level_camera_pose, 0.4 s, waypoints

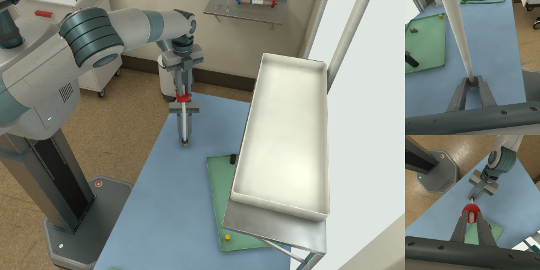R -52 694 823, 0 100 1, 90 0 45, 22. L -54 976 826, 4 70 -71, -100 0 -5, 27. Base. Camera 1845, 2 75 66, 100 -2 0
R487673456500600501590500545022 L486744457504570429400500495027 B500500500

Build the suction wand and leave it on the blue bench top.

R487673456500600501520499598022 L486744457504571429400500495000
